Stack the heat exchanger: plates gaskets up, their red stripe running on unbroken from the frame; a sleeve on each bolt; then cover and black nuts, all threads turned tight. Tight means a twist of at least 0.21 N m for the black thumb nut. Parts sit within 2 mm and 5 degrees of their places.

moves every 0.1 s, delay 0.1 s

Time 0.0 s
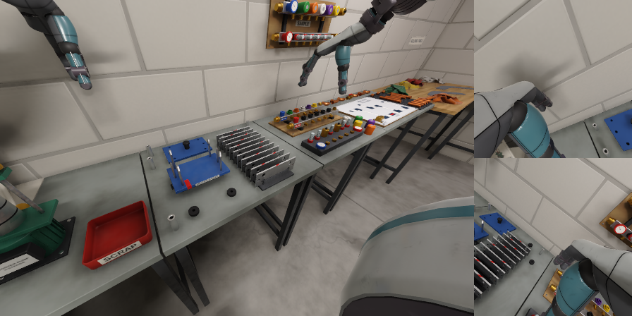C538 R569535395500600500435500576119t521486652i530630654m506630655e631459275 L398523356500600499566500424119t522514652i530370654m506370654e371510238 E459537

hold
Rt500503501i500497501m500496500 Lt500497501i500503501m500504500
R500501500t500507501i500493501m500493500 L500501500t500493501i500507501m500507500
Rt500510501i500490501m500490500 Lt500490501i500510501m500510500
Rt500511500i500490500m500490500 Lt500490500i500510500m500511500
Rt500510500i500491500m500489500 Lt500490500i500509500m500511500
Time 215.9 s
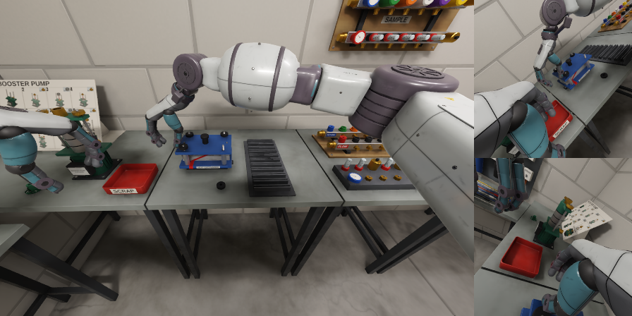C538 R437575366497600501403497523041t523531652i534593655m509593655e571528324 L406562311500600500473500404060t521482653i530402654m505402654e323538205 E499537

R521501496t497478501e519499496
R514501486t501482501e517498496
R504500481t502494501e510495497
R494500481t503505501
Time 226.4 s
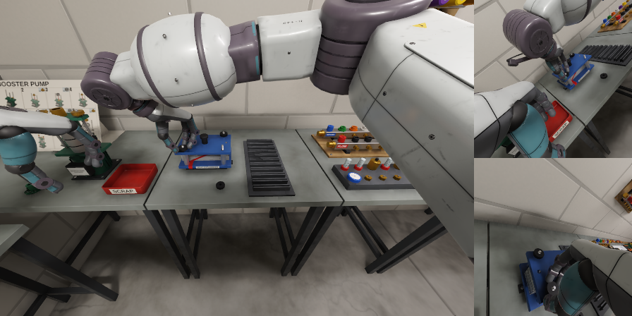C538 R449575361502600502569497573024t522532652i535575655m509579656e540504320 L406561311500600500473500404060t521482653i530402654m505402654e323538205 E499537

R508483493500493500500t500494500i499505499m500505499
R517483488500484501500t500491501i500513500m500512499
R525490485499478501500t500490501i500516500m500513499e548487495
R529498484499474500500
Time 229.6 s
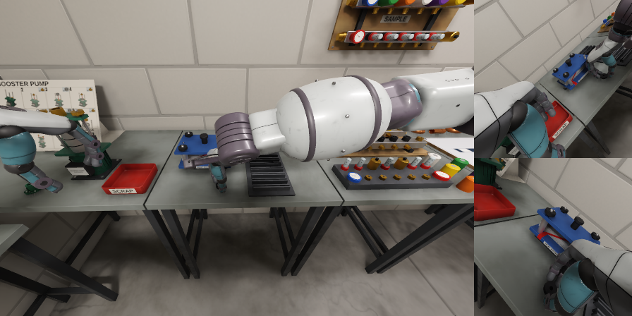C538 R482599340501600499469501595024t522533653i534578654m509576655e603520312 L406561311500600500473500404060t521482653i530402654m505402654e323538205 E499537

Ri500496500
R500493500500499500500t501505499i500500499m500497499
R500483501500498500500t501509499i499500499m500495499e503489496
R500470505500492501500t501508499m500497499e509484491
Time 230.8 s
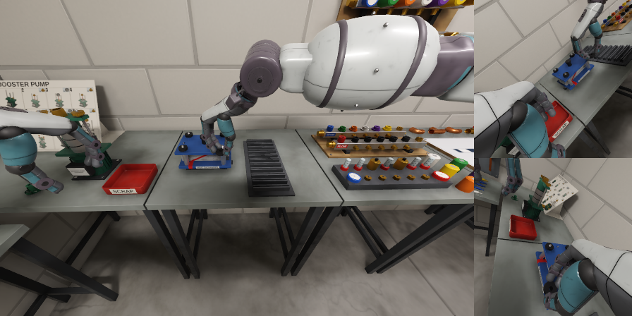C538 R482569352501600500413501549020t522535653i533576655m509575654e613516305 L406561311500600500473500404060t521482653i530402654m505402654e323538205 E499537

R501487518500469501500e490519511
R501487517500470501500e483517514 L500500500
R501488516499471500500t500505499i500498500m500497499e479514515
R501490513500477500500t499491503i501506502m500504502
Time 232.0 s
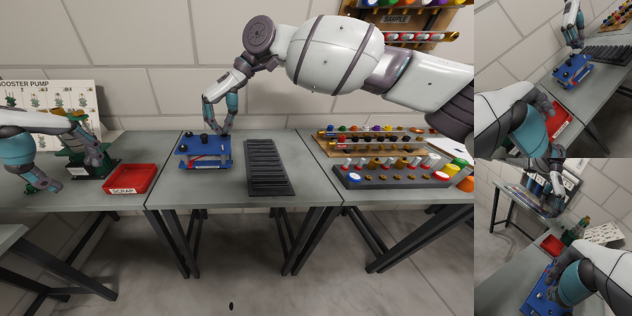C538 R483560362500600500401500483000t522548653i534566655m509565654e602525313 L406561311500600500473500404060t521482653i530402654m505402654e323538205 E499537

Rt500504499i499497499m500497499
Rt500509497i499495498m500495498
Rt501511496i499494498m500495498
Rt500506498i499497499m500498499
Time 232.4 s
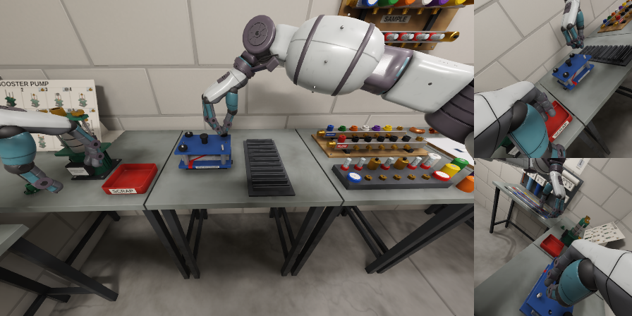C538 R483560362500600500401500483000t522551653i533564654m509563654e602525313 L406561311500600500473500404060t521482653i530402654m505402654e323538205 E499537

Rt500501500i499500500m499500500
hold
Ri500499500
Rm500499500
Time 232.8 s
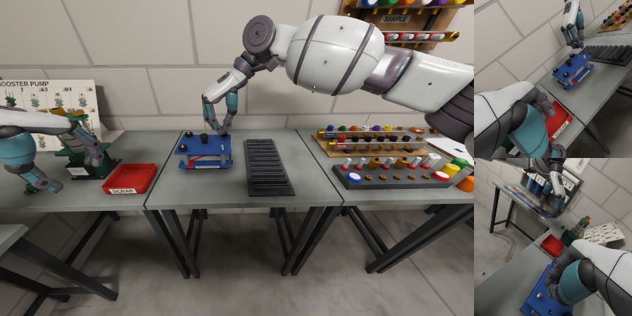C538 R483560362500600500401500483000t522550653i533564654m508563654e602525313 L406561311500600500473500404060t521482653i530402654m505402654e323538205 E499537

hold
hold
hold
hold
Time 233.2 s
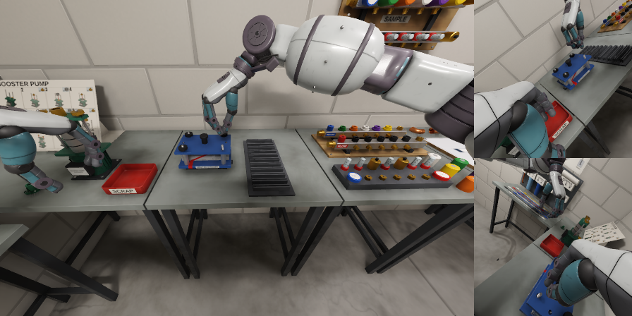C538 R483560362500600500401500483000t522550653i533564655m508563654e602525313 L406561311500600500473500404060t521482653i530402654m505402654e323538205 E499537

hold
hold
hold
hold
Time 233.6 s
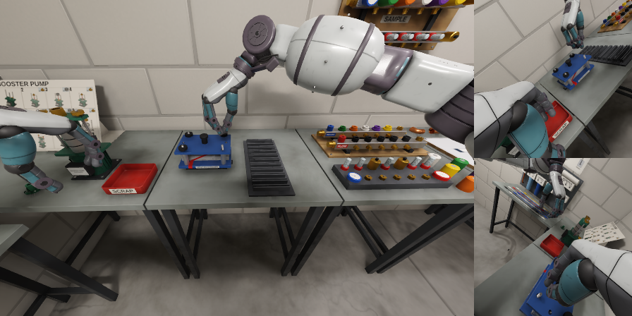C538 R483560362500600500401500483000t522550653i533564655m508563654e602525313 L406561311500600500473500404060t521482653i530402654m505402654e323538205 E499537

hold
hold
hold
hold
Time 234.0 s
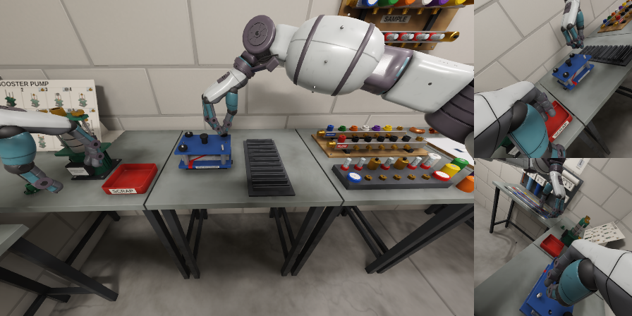C538 R483560362500600500401500483000t522550653i533564655m508563654e602525313 L406561311500600500473500404060t521482653i530402654m505402654e323538205 E499537

hold
hold
hold
hold
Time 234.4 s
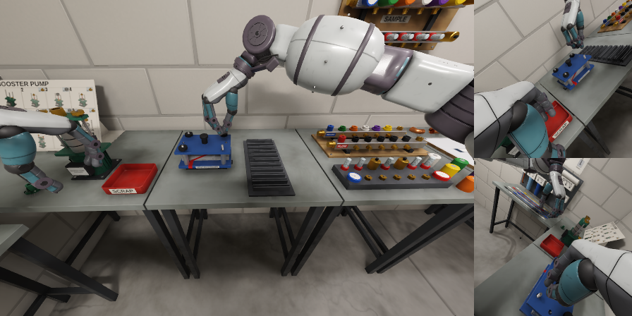C538 R483560362500600500401500483000t522550653i533564655m508563654e602525313 L406561311500600500473500404060t521482653i530402654m505402654e323538205 E499537

hold
hold
hold
hold
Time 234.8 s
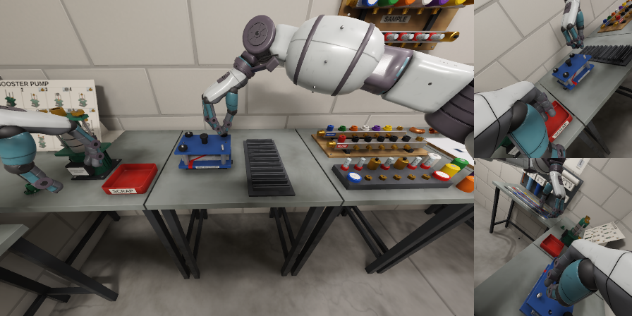C538 R483560362500600500401500483000t522550653i533564655m508563654e602525313 L406561311500600500473500404060t521482653i530402654m505402654e323538205 E499537

hold
hold
hold
hold
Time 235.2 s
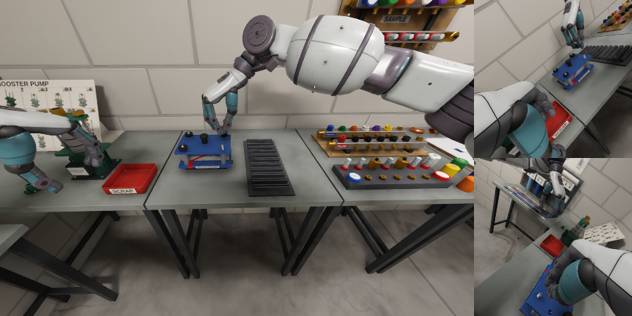C538 R483560362500600500401500483000t522550653i533564655m508563654e602525313 L406561311500600500473500404060t521482653i530402654m505402654e323538205 E499537

hold
hold
hold
hold
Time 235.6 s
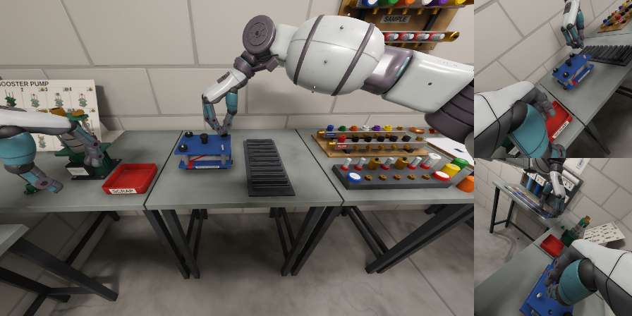C538 R483560362500600500401500483000t522550653i533564655m508563654e602525313 L406561311500600500473500404060t521482653i530402654m505402654e323538205 E499537

hold
E512502
E536505
E568510
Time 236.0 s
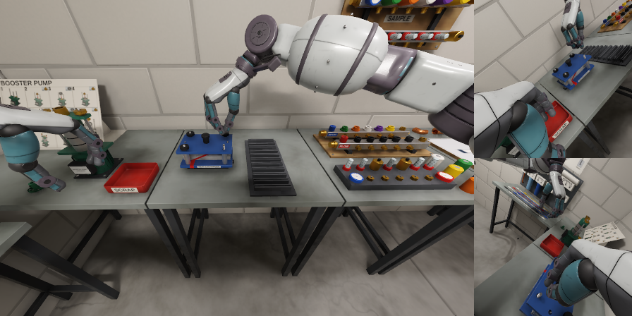C538 R487560363500600500401500485000t522550653i533564655m508563654e604525310 L408561313500600500470500404060t521482653i530402654m505402654e322538210 E500538

E599514
E626517
E645520
E656521
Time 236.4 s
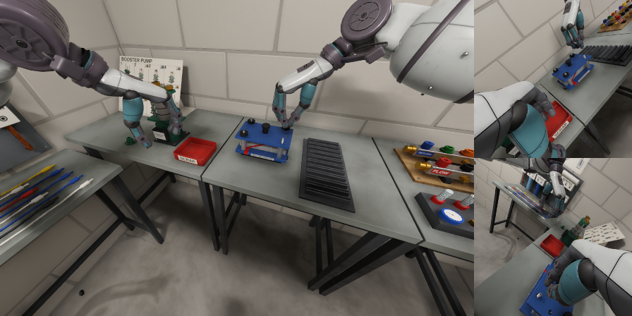C542 R555558350500600500407500536000t522550653i533564655m508563654e632523247 L462559345500600500427500431060t521482653i530402654m505402654e337536297 E529542

E656522
E646520
E627518
E600514
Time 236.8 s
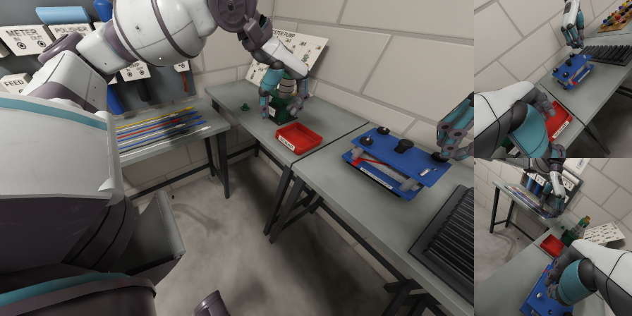C546 R613556298500600500441500581000t522550653i533564655m508563654e621522169 L533557344500600500402500482060t521482653i530402654m505402654e401534373 E562546

E567509
hold
hold
hold
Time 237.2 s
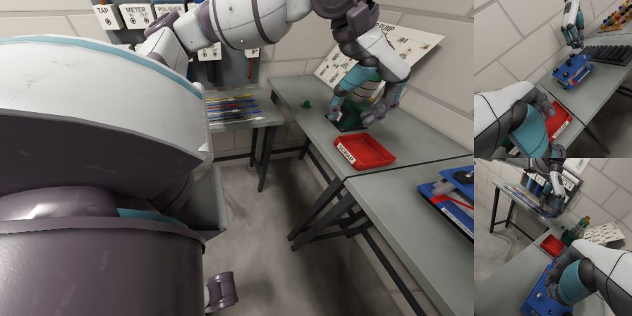C549 R628555261500600500467500594000t522550653i533564655m508563654e599521136 L565556329500600500401500511060t521482653i530402654m505402654e447533394 E579549

hold
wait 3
B497500499
B489501495
B478503489
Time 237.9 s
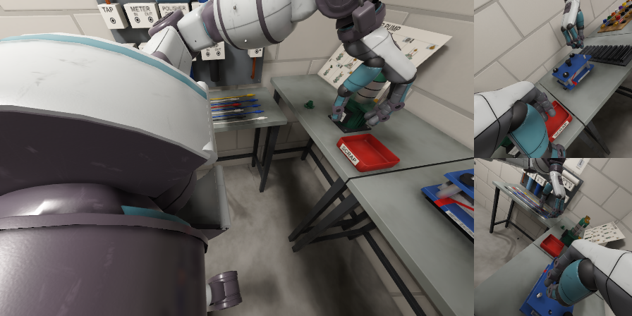C549 R629555260500600500468500595000t522550653i533564655m508563654e598520135 L566557328500600500401500512060t521482653i530402654m505402654e448533394 E580549

B467506483
B457507478
B448508474
B442509471
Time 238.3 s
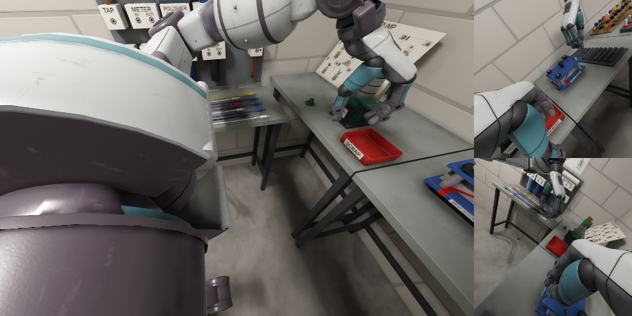C549 R629555260500600500468500595000t522550653i533564655m508563654e598520135 L566557328500600500401500512060t521482653i530402654m505402654e448533394 E580549

B437511468
B435511467
B436511467
B438510469
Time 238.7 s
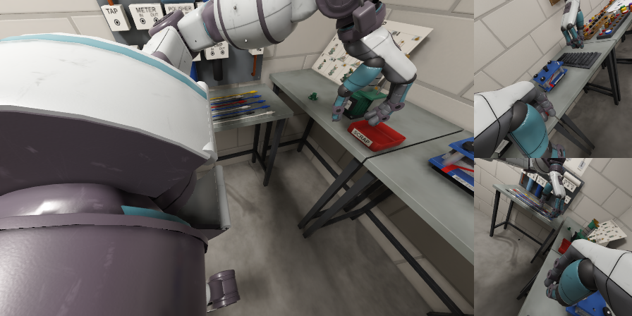C549 R629555260500600500468500595000t522550653i533564655m508563654e598521135 L566556328500600500401500512060t521482653i530402654m505402654e449533394 E580549

B442510471
B449509474
B457507478
B466505483
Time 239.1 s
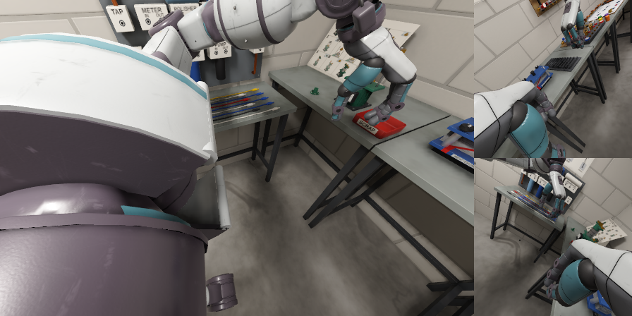C549 R629555260500600501468500595000t522550653i533564655m508563654e596521134 L566556328500600500401500512060t521482653i530402654m505402654e448533394 E580549

B477503488
B488502493
hold
hold
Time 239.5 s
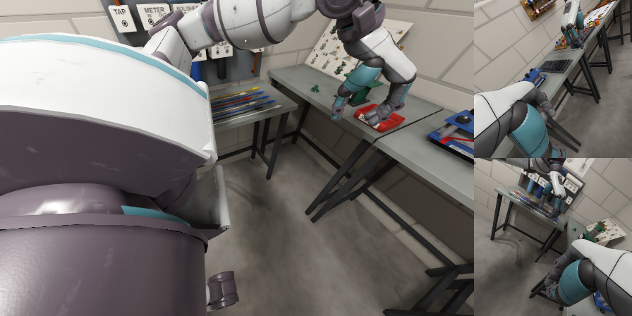C549 R629555260501600501468500595000t522550653i533564655m508563654e599521135 L566556328500600500401500512060t521482653i530402654m505402654e449533394 E580549

hold
hold
hold
hold
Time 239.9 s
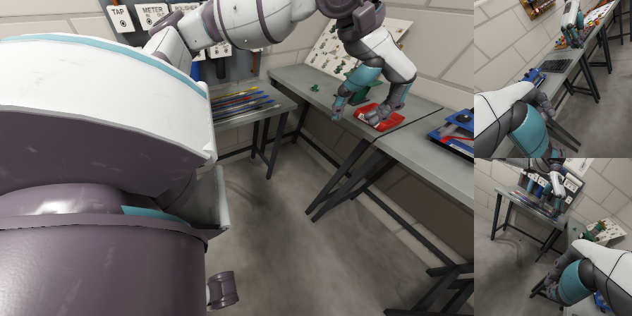C549 R629555260500600500468500595000t522550653i533564655m508563654e598521135 L566557328500600500401500512060t521482653i530402654m505402654e448533394 E580549

hold
hold
hold
L501500499
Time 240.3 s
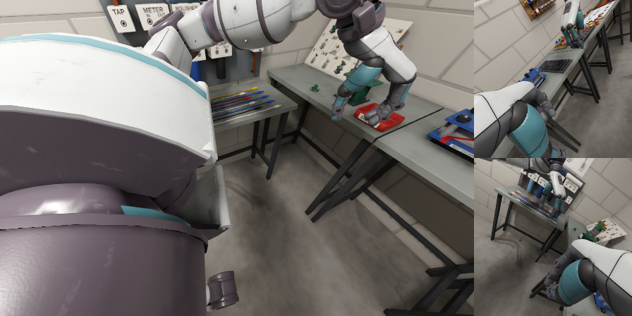C549 R629555260500600500468500595000t522550653i533564655m508563654e598521135 L566556328500600500401500512060t521482653i530402654m505402654e448533394 E580549

L502501499500501500500
L504502498
L506502497500502501500
L508503496500503501500
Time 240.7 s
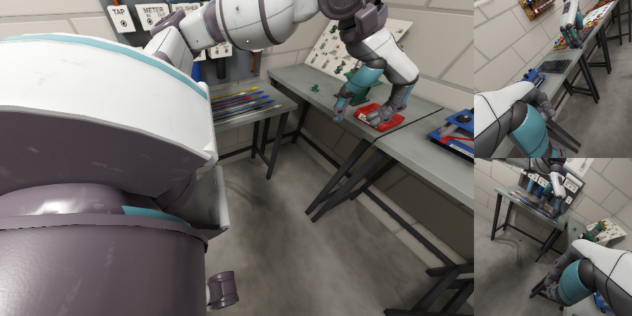C549 R629555260500600500468500595000t522550653i533564655m508563654e598521135 L568557327499600500401499514060t521482653i530402654m505402654e451533395 E580549

L509504495500503501500
L511505494500503501500
L512506493499504501500
L513507492499505501500
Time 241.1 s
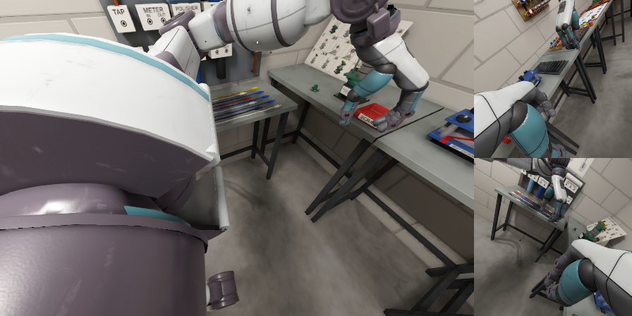C549 R629555260500600500468500595000t522550653i533564655m508563654e598521135 L572559325498600499402498519060t521482653i530402654m505402654e457533395 E580549

Re499500500 L514508491499505501500e521507501
Re499500500 L516509490498505501500e523510501
L516511488498505502500e525510500
L517511487498505501500e523511500
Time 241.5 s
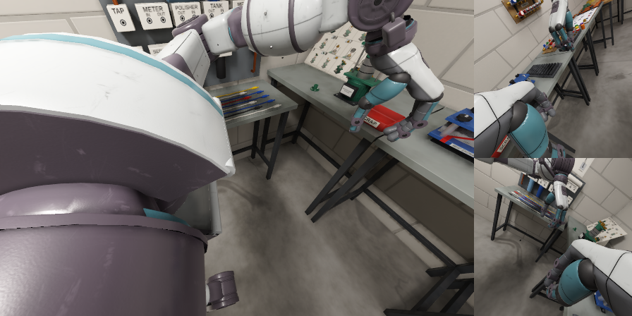C549 R628555260500600500468500595000t522550653i533564655m508563654e598520135 L577562321496600497403496526060t521482653i530402654m505402654e464536396 E580549

L517513486497506501500e524515499
L517515486496506501500e523517498
L518516485496506501500e524517497
L517517485495505501500e524520495
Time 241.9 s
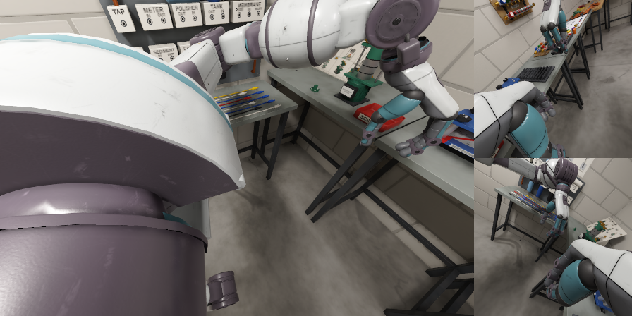C549 R629555260500600500468500595000t522550653i533564655m508563654e598520135 L586570314493599493407496535060t521482653i530402654m505402654e478544395 E580549

L516518484495505501500e522524495
L516520484494505501500e521526494
L516520484494505501500e520527493
L515521485494504501500e518529492
